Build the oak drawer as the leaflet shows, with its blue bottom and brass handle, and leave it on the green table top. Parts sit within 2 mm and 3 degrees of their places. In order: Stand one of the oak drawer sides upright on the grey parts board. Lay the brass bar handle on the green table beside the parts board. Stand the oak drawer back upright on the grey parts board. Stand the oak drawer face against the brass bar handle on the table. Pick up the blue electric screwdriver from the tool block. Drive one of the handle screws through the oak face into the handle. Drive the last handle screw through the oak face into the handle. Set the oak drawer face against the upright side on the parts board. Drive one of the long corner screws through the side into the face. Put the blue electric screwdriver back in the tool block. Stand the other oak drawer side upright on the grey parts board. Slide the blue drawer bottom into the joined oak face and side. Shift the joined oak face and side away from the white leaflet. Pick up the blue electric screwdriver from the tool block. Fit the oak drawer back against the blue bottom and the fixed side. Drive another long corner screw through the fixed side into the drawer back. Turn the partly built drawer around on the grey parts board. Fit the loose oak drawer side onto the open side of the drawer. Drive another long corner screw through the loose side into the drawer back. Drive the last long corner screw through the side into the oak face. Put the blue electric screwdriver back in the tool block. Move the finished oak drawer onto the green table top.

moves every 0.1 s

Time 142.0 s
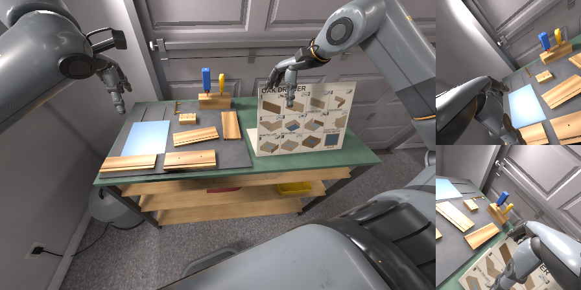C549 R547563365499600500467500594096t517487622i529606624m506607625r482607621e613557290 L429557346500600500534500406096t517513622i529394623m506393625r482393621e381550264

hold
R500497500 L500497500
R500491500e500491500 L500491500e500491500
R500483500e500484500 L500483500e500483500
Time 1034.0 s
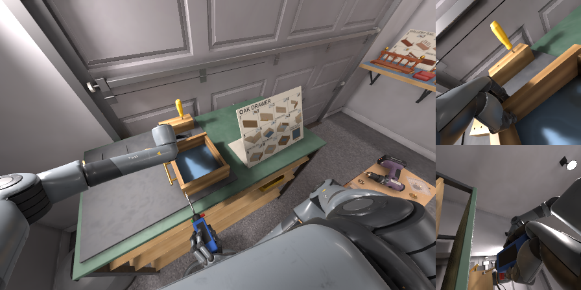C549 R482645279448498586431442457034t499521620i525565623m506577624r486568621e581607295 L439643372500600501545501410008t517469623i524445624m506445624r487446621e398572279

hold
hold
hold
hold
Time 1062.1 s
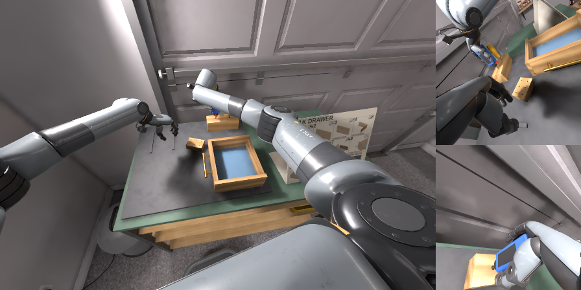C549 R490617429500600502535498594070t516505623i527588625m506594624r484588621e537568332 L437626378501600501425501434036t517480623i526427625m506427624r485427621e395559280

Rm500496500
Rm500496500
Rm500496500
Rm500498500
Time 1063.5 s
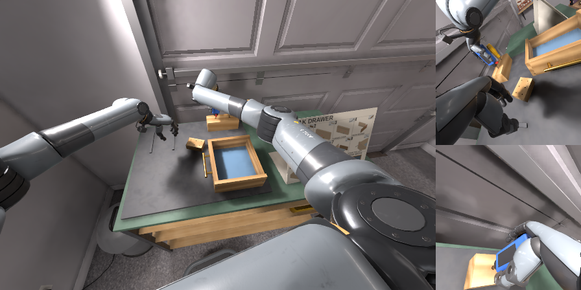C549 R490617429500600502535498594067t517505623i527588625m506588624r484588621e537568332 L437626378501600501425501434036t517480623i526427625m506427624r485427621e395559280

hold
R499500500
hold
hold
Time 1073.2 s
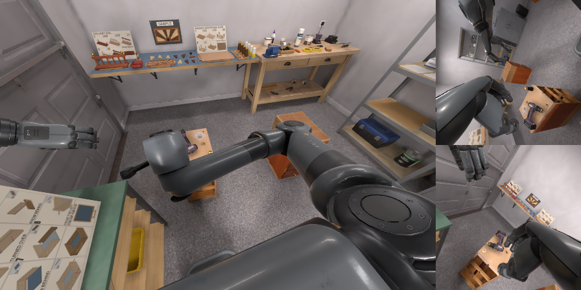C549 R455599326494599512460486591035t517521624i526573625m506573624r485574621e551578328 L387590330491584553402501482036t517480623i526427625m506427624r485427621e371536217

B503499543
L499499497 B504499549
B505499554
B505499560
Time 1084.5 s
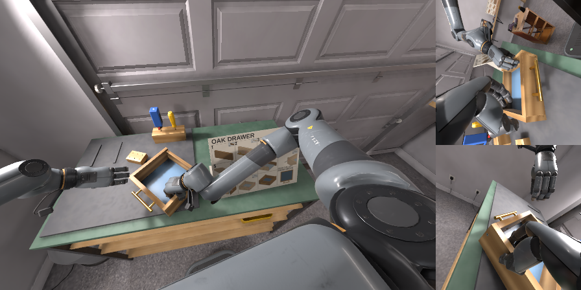C549 R454653315499600500402499519007t522536623i525563625m506557623r487551618e559569331 L398634322496585553401501490036t517480623i526427625m506427624r485427621e369550220

R507501513500481499500 L507526497e501512507
R505501512500481499500t497542474m500493496r500498500 L505515499
R504501512500482499500 L503506500
R503500512500484499500
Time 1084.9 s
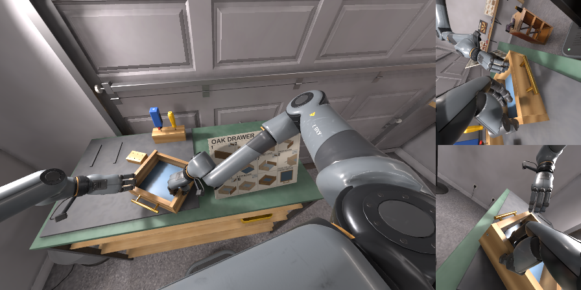C549 R456653320499600500400499494007t522536623i525564625m506557623r487550619e556557333 L400642321496585553400501491036t517480623i526427625m506427624r485427621e369553222

R502500510500489499500t496542474i497467484r500502501 L500500500
R500500507500494499500
R500500503500498499500t497542475r500499499
R501500501500501499500r500496498
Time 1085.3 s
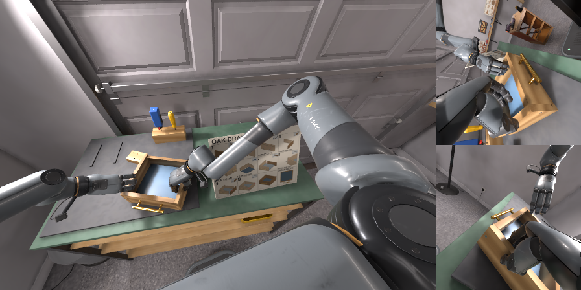C549 R457653323499600500401499486008t519536623i525563625m506559623r487554620e552551334 L400642321496585553400501491036t517480623i526427625m506427624r485427621e370553222

R501500500500502499500t498541475r501494497
R500500500500502499500r501492496
hold
hold
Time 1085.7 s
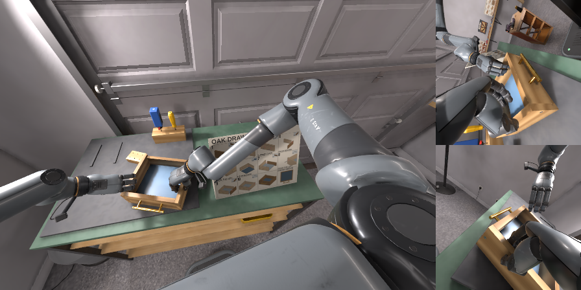C549 R457653323500600500401500490008t518536623i525562625m506559623r487554620e553553334 L400642321496585553400501491036t517480623i526427625m506427624r485427621e369553223

R501500500500499500500
hold
hold
hold
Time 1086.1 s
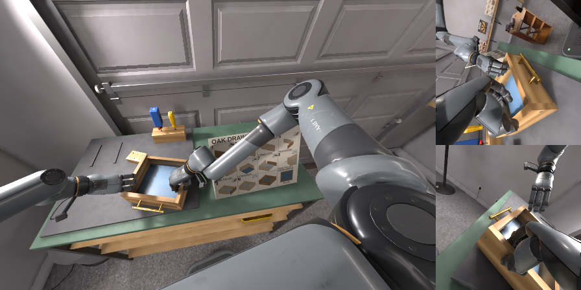C549 R457653323499600500401499490008t518536623i525562625m506559623r487554620e553553334 L400642321496585553400501491036t517480623i526427625m506427624r485427621e369553222

hold
R500500499500500500500 L501500504500502500500t500498500i500502500m500502500r500502500
R500500499500501500500t499542476m500492497r501491495 L501500508500504500500t500496500m500501500
R500500499500501499500 L500500515500506500500t501489498i500505499m500503499
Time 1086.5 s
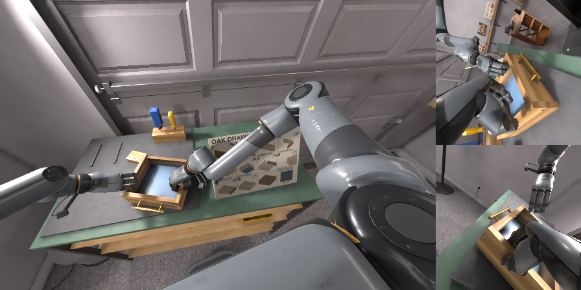C549 R457653323499600500400499492008t517536623i525562625m506559623r487554620e554554334 L400642323498585553400501495032t517477623i526429624m506428624r485428621e369555224

R501501500500502499500 L500501520500508500500t500498500i500501500m500501500
R501501499500504500500 L500503524500510500500t500502500
R501501499500505500500 L500505524500510500500i500498501
R501501500500505500500 L501509520500508500500
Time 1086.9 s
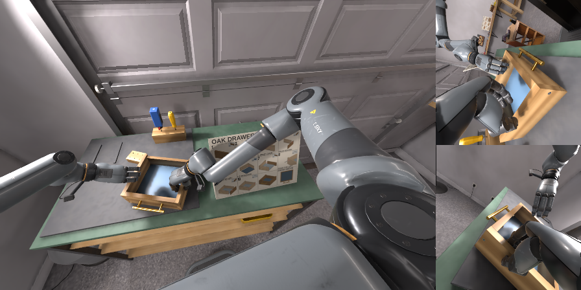C549 R457653323499600500400499498009t516535623i525561625m506559624r487556620e557557333 L400643332505585553400502508030t517476623i526430625m506429624r485429621e371562234

R501501500500504500500i497471485 L501513513500506500500
R501501500500505500500 L500517507
R501501500500505499500 L499519502500501501500
R501501500500504499500 L500519500e503507506
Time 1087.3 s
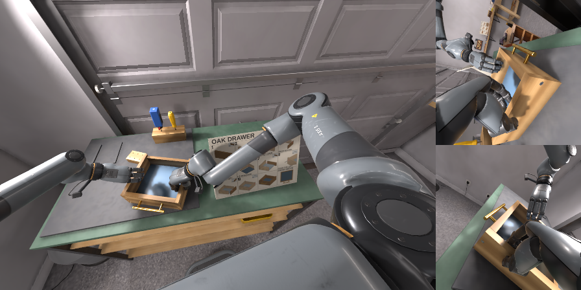C549 R457653323500600500400500506009t513535623i525560625m506560624r486558621e559560333 L400651336508585553401501514032t517477623i526429625m506429624r485429621e373569239

R501501500500504500500t504543476i498472486r501488494 L501517500
L501512501
R501502500500501500500 L500508500
R501502500500501500500t506543476
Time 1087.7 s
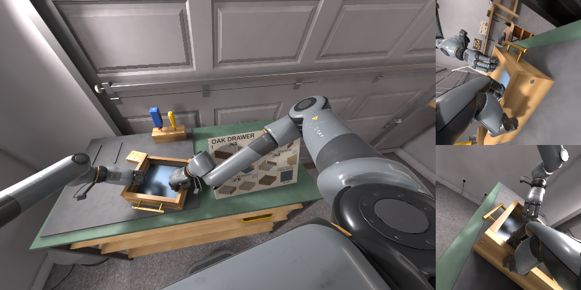C549 R457653323500600500400500509008t513535623i525560624m506560624r486558621e559562332 L400656336508585553401501514032t517477623i526429625m506429624r485429621e374571241

L500501500
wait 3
Rt507543476i498473487m500492497r501487493 Lt500498500i500504499m500502500r500502500
Lt500496500i499506499m500504500r500505500
Li499505500m500505500
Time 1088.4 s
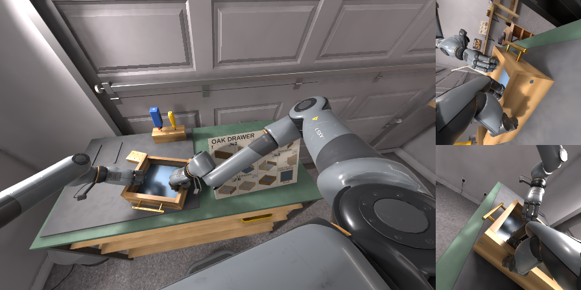C549 R457653323499600500400499510008t513535623i525560625m506560624r486559620e560563332 L400656336508585553401501513028t517476623i525432624m506431624r485431621e374571241

Lt500496500i500504500m500504500r500505500
Rt508543476r501488494 Li500504500m500505500r500505500
Lt500497500i500505500m500505500r500505500
Lt500502500m500505500r500505500
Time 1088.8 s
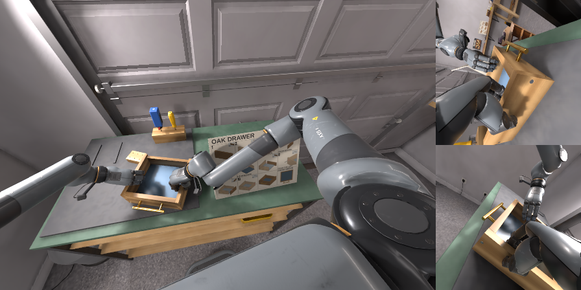C549 R457653323499600500400499510008t514535623i525560625m506560624r486559620e560562332 L400656336508585553401501513019t517472623i525437624m506437624r486437621e374571241

Li500504500m500505500r500505500
Li500505500m500505500r500505500
Rt509543476r501487493 Lm500505500r500505500
Li500505500m500505500r500505500
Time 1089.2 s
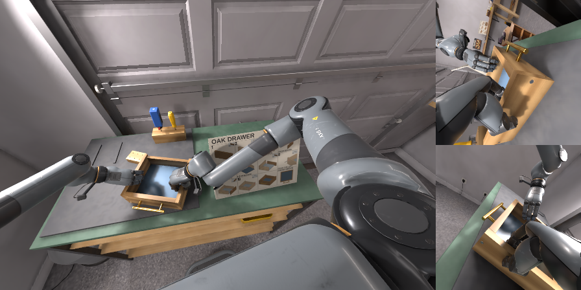C549 R457653323499600500400499510008t514535623i525560625m506560624r486559620e560562332 L400656336508585553401501513015t517474623i524442625m506443625r487443621e374571241

Li500505500m500505500r500505500
Lt500499500i500502500m500501500r500501500
Lt501485497i499507497m500503498r500503499
Lt504468489i499516492m500508495r500505498
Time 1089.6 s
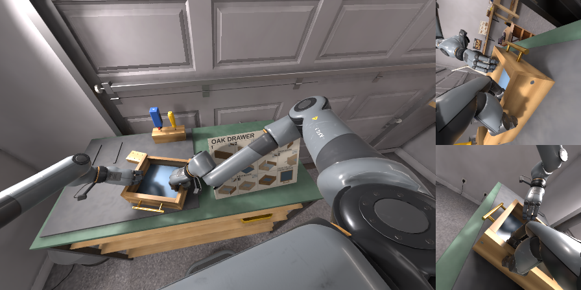C549 R457653323499600500400499510008t514535623i525560625m506560624r486559620e559562332 L401656336508585553401501514011t517473623i524445625m506445625r487445621e374571241

Lt506455477i498525486m500513492r501508497
Rt510543475r501488493 Li498525485m500514492r501509496
Lt507455476i498527485m500516492
L500500500
hold
Lm500515492
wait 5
R501501499
R501499499t511543475 L499498500
